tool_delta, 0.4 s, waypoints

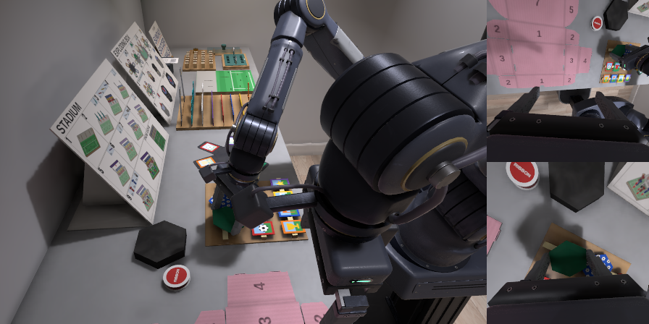R -33 536 558, -27 96 1, -59 -17 79, 71. L 92 314 247, -1 96 26, -6 -26 96, 110. Base. Camera 567, 1 57 82, 100 -1 0

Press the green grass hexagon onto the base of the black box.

R498524452498500501497 L500500500500500501500 B500499500
